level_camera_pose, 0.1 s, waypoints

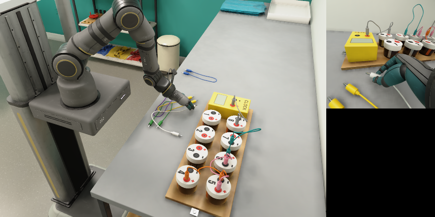R 116 702 874, 51 79 33, 54 -1 -84, 1, tips 13 30 105, 13 49 106, 5 37 54. Base. Camera 730, -1 63 78, 100 1 0
R529675468551579533554499416001t500500500i500500500m500500500 B500500500

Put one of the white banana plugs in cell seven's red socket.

R528661457530592523562499422000t501508497i501492497m500501499
